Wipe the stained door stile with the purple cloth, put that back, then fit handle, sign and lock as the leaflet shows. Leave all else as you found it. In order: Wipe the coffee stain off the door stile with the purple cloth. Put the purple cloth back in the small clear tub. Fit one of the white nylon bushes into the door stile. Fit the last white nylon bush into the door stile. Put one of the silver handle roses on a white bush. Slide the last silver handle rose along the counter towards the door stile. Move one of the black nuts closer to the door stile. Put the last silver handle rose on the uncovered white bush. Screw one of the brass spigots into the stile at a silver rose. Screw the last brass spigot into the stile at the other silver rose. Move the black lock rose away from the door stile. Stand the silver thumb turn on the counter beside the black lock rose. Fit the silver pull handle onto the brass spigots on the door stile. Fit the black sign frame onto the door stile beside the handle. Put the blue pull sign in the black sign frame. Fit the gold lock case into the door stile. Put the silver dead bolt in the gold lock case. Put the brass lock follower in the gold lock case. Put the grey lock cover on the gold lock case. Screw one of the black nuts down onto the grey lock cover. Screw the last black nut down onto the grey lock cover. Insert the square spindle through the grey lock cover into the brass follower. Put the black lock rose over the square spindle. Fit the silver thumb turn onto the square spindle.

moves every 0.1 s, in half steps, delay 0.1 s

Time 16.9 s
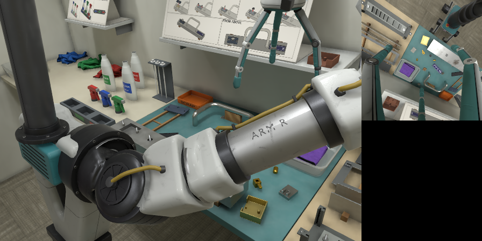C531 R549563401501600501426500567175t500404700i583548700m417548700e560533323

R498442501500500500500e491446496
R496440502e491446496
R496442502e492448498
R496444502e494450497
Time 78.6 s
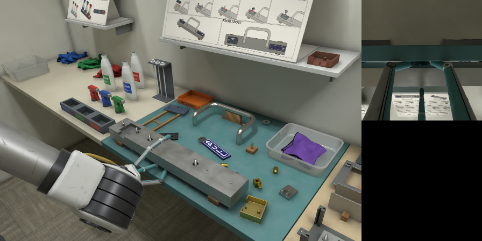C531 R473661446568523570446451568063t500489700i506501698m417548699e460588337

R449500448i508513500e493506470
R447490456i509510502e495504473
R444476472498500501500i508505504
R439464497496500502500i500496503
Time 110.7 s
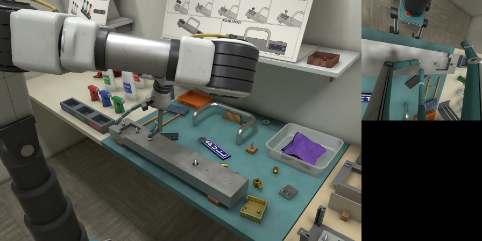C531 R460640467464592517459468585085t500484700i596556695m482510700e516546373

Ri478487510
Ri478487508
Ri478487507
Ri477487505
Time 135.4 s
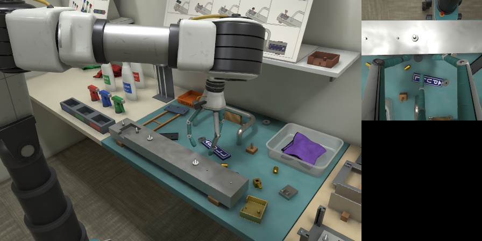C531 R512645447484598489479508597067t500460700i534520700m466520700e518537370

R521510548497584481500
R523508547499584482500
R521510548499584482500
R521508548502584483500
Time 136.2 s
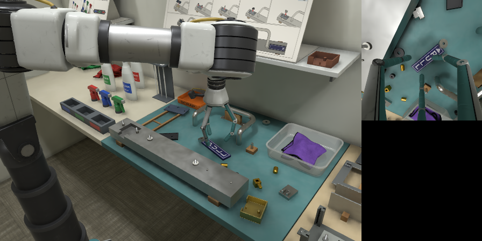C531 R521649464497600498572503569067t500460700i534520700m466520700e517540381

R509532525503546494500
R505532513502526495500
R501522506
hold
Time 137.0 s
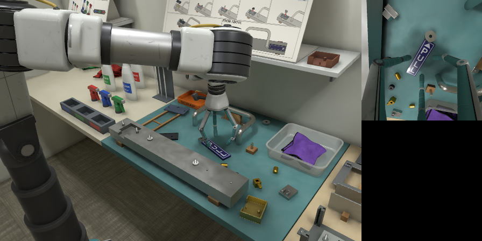C531 R523655468500600500585500552067t500460700i534520700m466520700e516544385

hold
hold
R497512499
R496526497
R496536497
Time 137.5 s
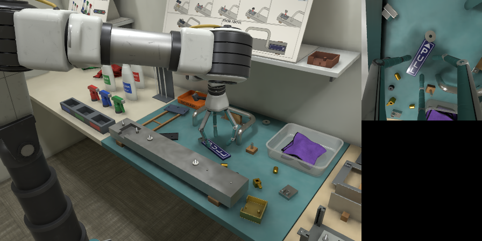C531 R523657467500600500585500552067t500460700i534520700m466520700e516545385

R497536499
R497524499
R497512499
hold
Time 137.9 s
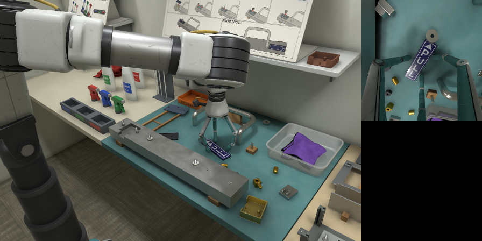C531 R523662467500600500585500552067t500460700i534520700m466520700e515548386

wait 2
Rt500503500i497498500m503498500
Rt500509500i493496500m507495500
Rt500513500i489494500m511494500
Rt500513500i489494500m511494500
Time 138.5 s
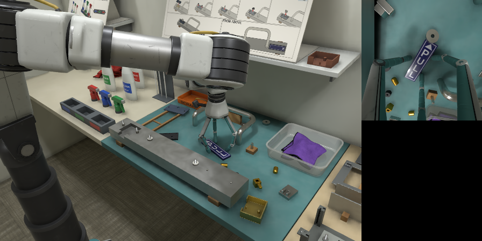C531 R523662467500600500585500552055t500467700i530517700m470517700e515548386

Rt500503499i498498499m503498499
Rt500507497i494494497m507493497
Rt500513496i488490495m512489495
Rt500515496i486489495m514489495
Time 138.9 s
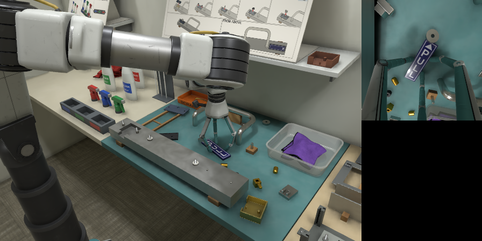C531 R523662467500600500585500552048t500469700i526516699m475516699e515548386

Rt500516496i485489495m515489495
Ri488490497
hold
hold
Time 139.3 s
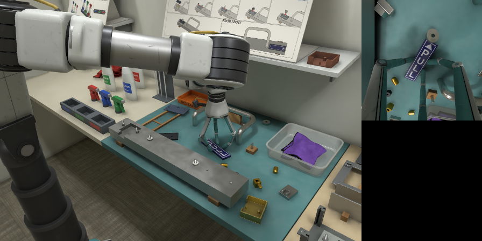C531 R523662467500600500585499552036t500470699i515514697m484514697e515548385

hold
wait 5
R499500498
R503500489
R508496482
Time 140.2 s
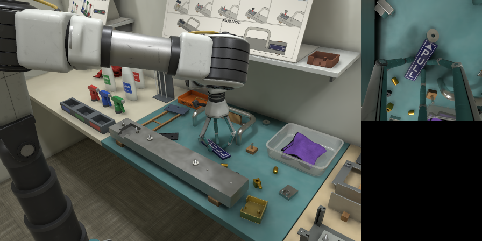C531 R523662467500600500585499552035t500470699i515514697m484514697e515548385

R509484484
R511472494500498500500
R524458514500492500500e505478509
R538456527500488500500e504478528
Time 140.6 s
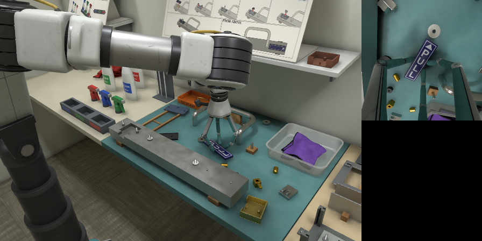C531 R525660465500600500585500553034t500470699i514515697m485514697e516547383

R541474530500488500500
R533500523498490501500
R518514513
R507516505
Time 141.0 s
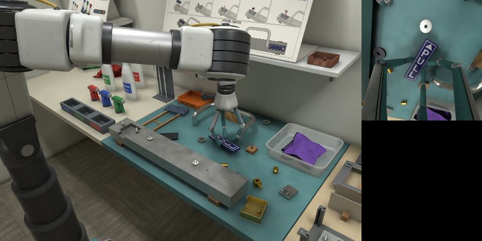C531 R532657470500600500581500558034t500470699i514515697m485515697e516544387

R499508503501498497500
hold
R497500499
hold
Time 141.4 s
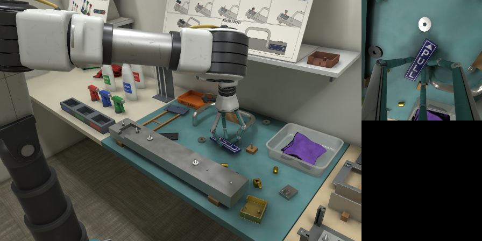C531 R532659470500600500581500559034t500470699i514515697m485515697e515546389

Ri496489497m505490498
hold
hold
R496502500
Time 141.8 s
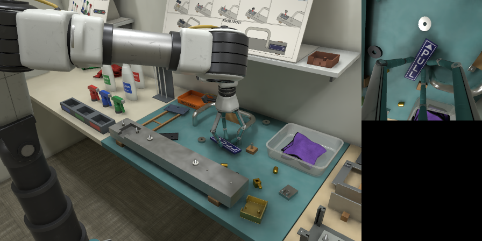C531 R533659470500600500581500559034t500470699i514515697m486514697e515546389

R496508500
R497512499
R497512499
R497508499
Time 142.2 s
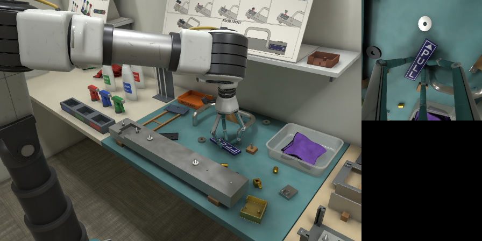C531 R532661470500600500581500559034t500470699i514515697m486514697e515546389

hold
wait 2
Rt500511498i497492498m504492498
Rt500504499i499497499m501497499
Rt500499500i501500500m499500500
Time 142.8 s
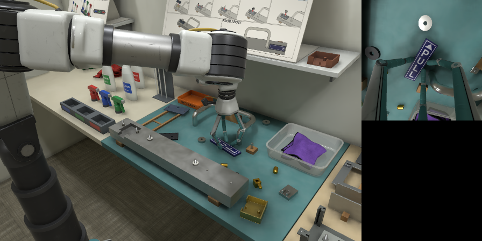C531 R532662470500600500581500559034t500470699i514515697m486514697e515547390

Rt500499500i501501500m499501500
Rt500498500i502501500m498501500
Rt500498500i503501500m497501500
Rt500495500i508503501m492503501
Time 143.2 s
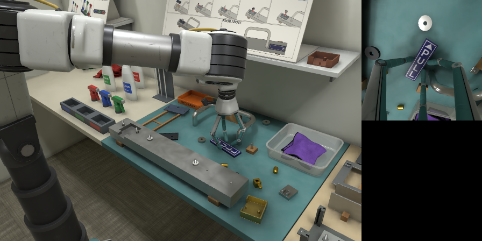C531 R532662470500600500581500559039t500467699i516516697m484516697e515547390

Rt500491500i515505501m485505501
Ri514504502m486504502
Rt500498500i510502501m490502501
hold
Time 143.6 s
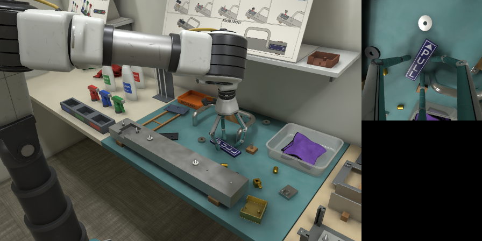C531 R532662470500600500581500559065t500459699i532520699m468520699e515547390

Ri502500500m498500500
hold
Ri501500500
hold
R497496499
R497490499
R492476502500494500500
R486458508500484500500
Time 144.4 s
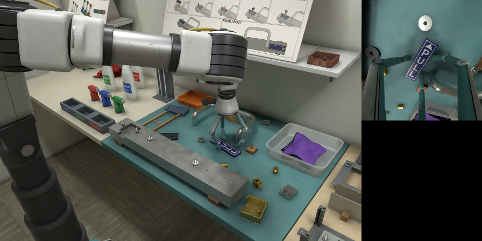C531 R532661470500600500581500559066t500460699i534520699m466520699e515547389

R471442514500466500500
R457434521500446500500
R445444528500432500500e504470511
R439460531498424501500
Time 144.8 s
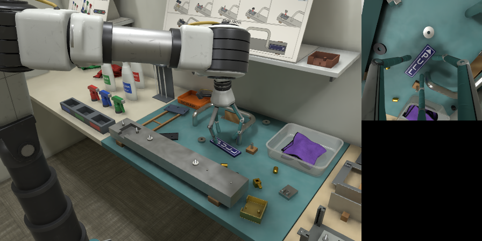C531 R527651473501600501563499578066t500460699i534520699m466520699e516542389

R436480533498422501500
R438492532498422501500
R437498530500422500500
R439502531500426500500e494500531
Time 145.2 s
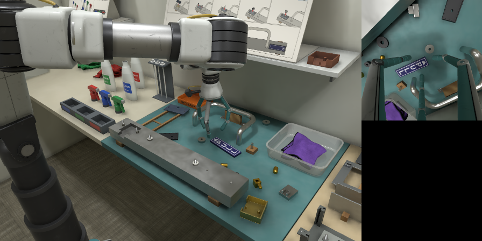C531 R518649478500600500529500596066t500460699i534520699m466520699e516541392

R448518526500436500500e492506532
R459532520500452500500
R474536512500470500500
R485530506500484500500
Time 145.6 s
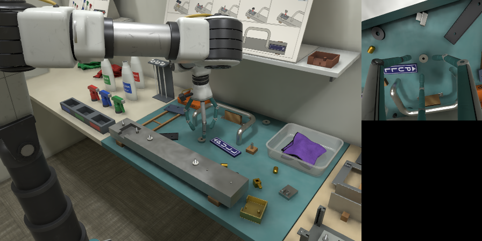C531 R510653482500600500494500600066t500460699i534520699m466520699e515542398

hold
R496508500
hold
hold
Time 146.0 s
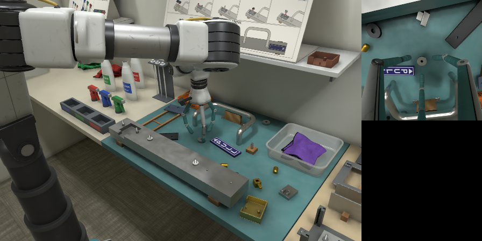C531 R509656482500600500489500599066t500460699i534520699m466520699e514544400

hold
Rt500502500i498499500m502499500
Rt500508500i493496500m507496500
Rt500511500i490494500m509494500
Rt500509499i489493498m511493498
Rt500500501i500499500m500499500
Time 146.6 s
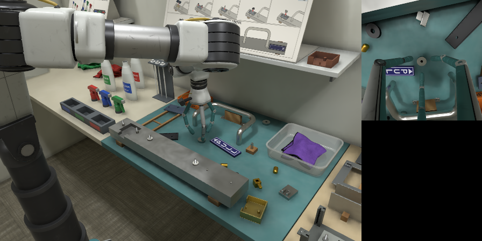C531 R509656482500600500490500599051t500468699i528516699m472516699e514544400

Rt500502500i498499500m502499500
Rt500515497i483491496m516491496
Rt500502500i499500501m500500501
Rm495503502
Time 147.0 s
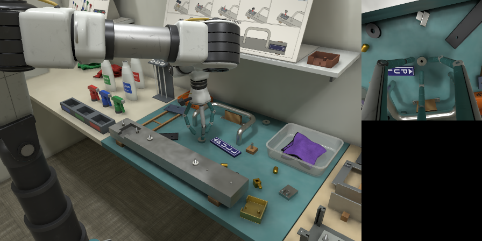C531 R509656482500600500490500599033t500476698i519511698m480511698e514544400

hold
hold
hold
R497512499
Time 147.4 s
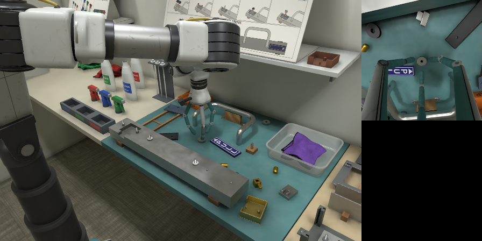C531 R509656482500600500490500599043t500472699i524514700m476514700e514544400

R497526499
R497538499
R496538500
R497526499
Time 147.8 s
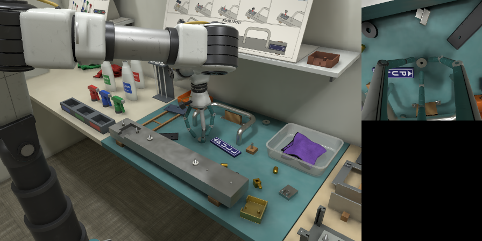C531 R509661483500600500490500599043t500472700i524514700m476514700e513546400

R497512499
hold
hold
Rt500506500i495497500m505498500
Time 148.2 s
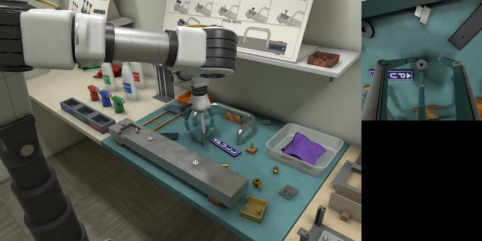C531 R509663483500600500490500599042t500472700i524513699m476513699e512548401

R497498499t500511500i490495500m510495500
Rt500512500i489494500m511494500
Rt500502499i497499499m502499499
Rt500506497i492496496m509495496
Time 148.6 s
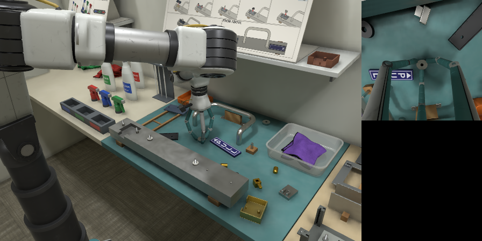C531 R509663483500600500490500599027t500481700i517510700m482510700e512548401

Rt500511496i485492494m515491494
R497498499t500513496i484491494m517490494
Rm517490494
hold
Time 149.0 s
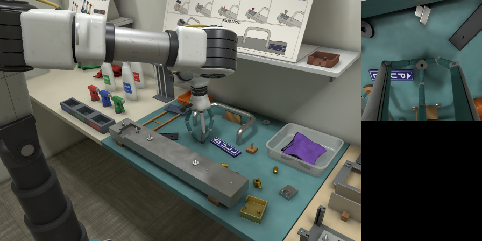C531 R509663483500600500490500599025t500482698i516509698m482510699e512548401

hold
Ri484493495
R497494499
R489478497
R476460493
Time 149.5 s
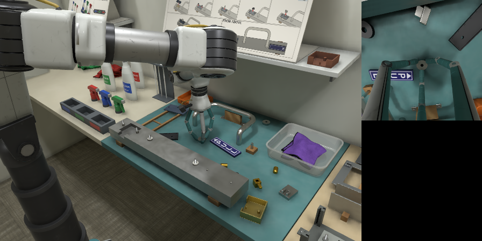C531 R509662482500600500490500599025t500483698i516509699m482510699e513548401

R446442484e513468477
R415432473e513466474
R389430467e512470475
R377430462e509474479
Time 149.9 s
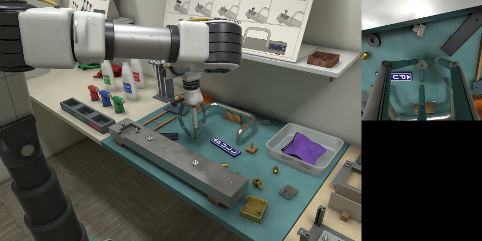C531 R500654480500600500490500599025t500483698i516509699m482510699e514544398

R372432462e508476485
R372432462
R372432462
R375436463
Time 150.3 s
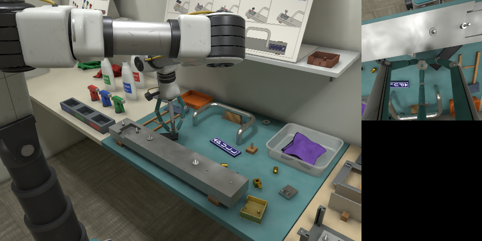C531 R477642473501600500490500599025t500483698i516509699m482510699e516539396

R389454467
R410478474t500511497i484494495m518489494
R443500483
R470512491
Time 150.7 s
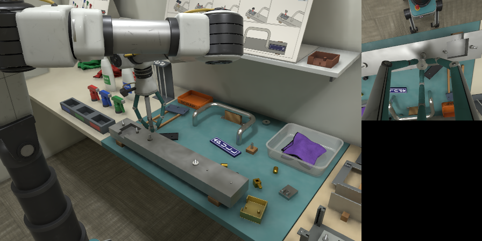C531 R462637468501600500490500599025t500483698i515510699m482510699e515540398

R489512497
hold
hold
hold
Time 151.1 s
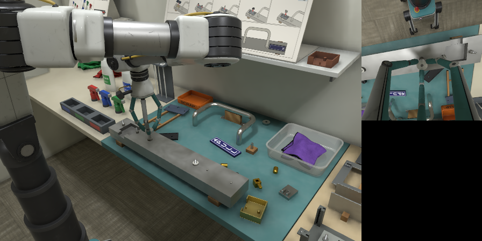C531 R461638468500600500490500599025t500483698i515510699m482510699e515541399

hold
R495500498
R493500495
Rt500510497m519490493e502498495
R495502496
R497510499
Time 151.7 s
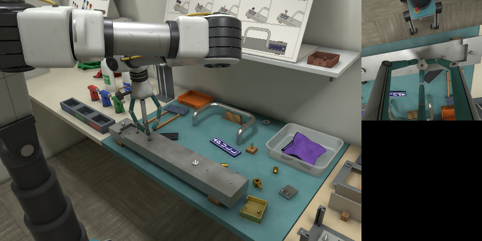C531 R460639467500600500490500599025t500483698i515510699m482511699e514541399

R497520499
R497528499
R497530499
R496530500
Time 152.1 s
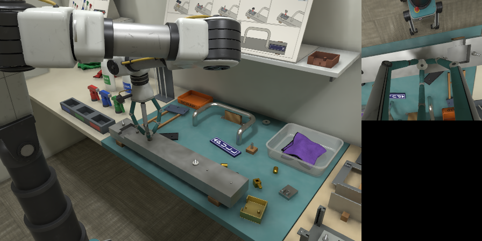C531 R460643467500600500490500599025t500483698i515510699m482511699e514543399

R496528500
R498520501
hold
hold
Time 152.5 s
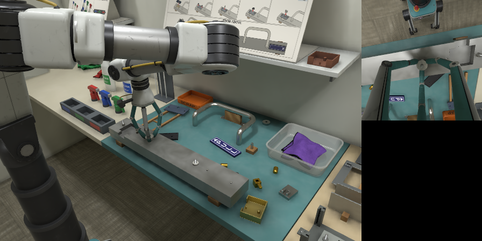C531 R460646467500600500490500599025t500482698i516510699m483510698e514545399

hold
R497500499
R497496499
R497494499
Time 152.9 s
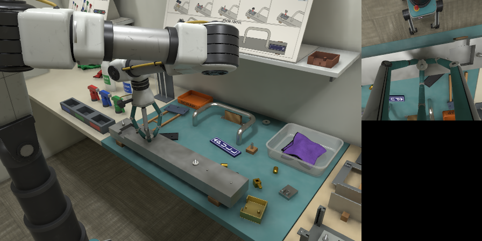C531 R460646467500600500490500599025t500482698i516510699m483510698e514545399

hold
R496496502
R496498502
R496500502e502494499
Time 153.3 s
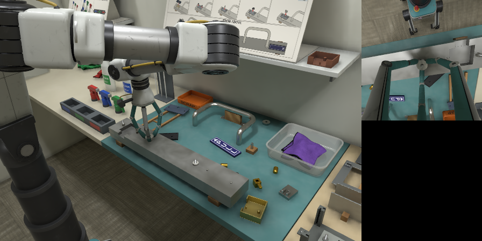C531 R460645467500600500490500599025t500482698i516510699m483510699e514545399

hold
hold
hold
R497500499
hold
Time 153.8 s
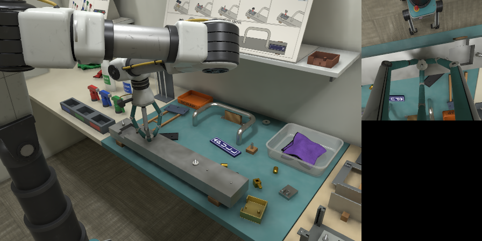C531 R460646467500600500490500599025t500482698i516510699m483510699e514544400

hold
R497502499
hold
R497504499t499509498m518491494
R497506499
hold
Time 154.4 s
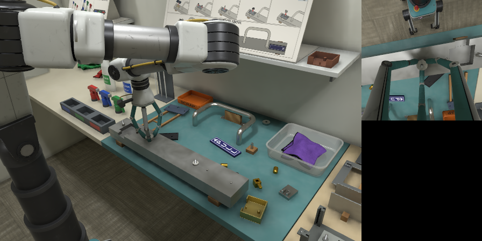C531 R460646467500600500490500599025t500482698i516509699m483511699e514545400

R497506499
hold
hold
R497500499
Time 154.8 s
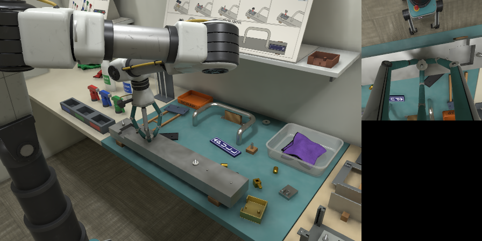C531 R460646467500600500490500599025t500482699i516509699m483510699e514545400

R497494499
R497492499
hold
hold
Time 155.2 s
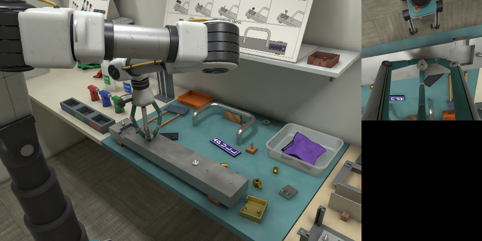C531 R460645467500600500490500599025t500482699i516509699m483511699e514544400

Rt499510497i484495495m518490493
R500498500
R500500500
R498500501
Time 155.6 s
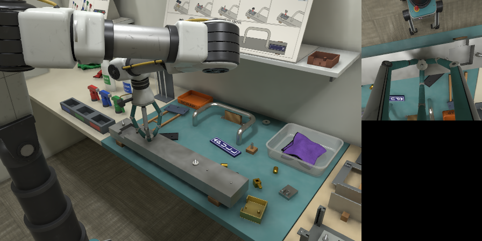C531 R460645467500600500490500599025t500482699i516510699m483511699e514544399

hold
R496500500
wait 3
R497500499
R497502499
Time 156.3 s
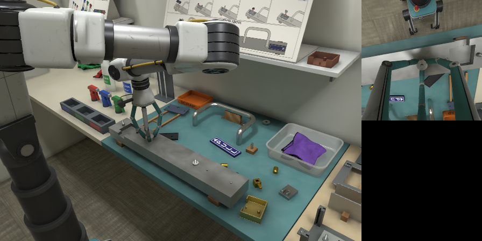C531 R460646467500600500490500599025t500482699i516510699m483511699e514545399

R497504499
R498504501
R498504501
hold
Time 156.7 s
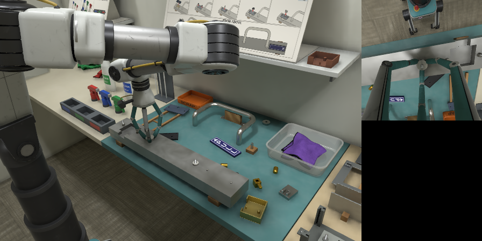C531 R460647467500600500490500599025t500482699i516510699m483510699e513545400

R497500499
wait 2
R497498499t500505499i492497498m509495497
Rt500499500i500500501m500500501
R497496499i501500500m499500500
Rt500499500i501501500m499501500
Rt500498500i502501500m499501500
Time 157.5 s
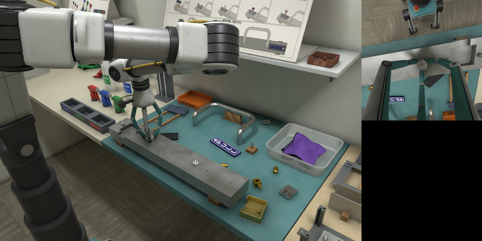C531 R460647467500600500490500599028t500481699i517510699m481511699e514545399

Rt500497500i502502500m498501500
Rt500493500i505503500m495503500
Ri505502500
R497496499t500496500m498501500
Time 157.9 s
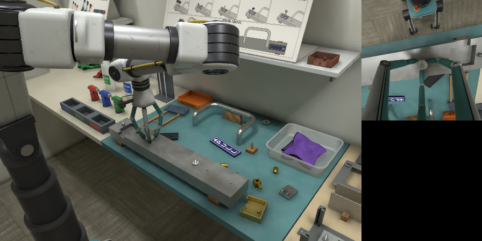C531 R460646467500600500490500599038t500475699i521513699m477514699e514545399

R497492499i502501500
R497480499
R498466501
R498444501
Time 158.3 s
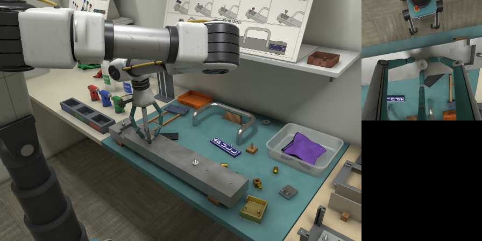C531 R460645467500600500490500599042t500473699i524514699m476514699e514544399

R498428501
R497430499e510454493
R497444499e508462493
R497466499
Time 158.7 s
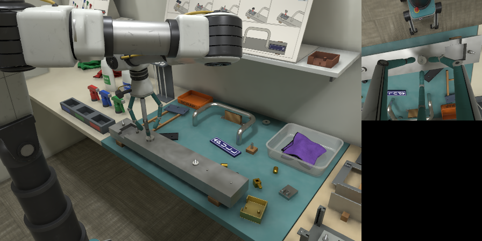C531 R460635467500600500490500599042t500473699i524514699m476514699e515538398

hold
hold
hold
hold
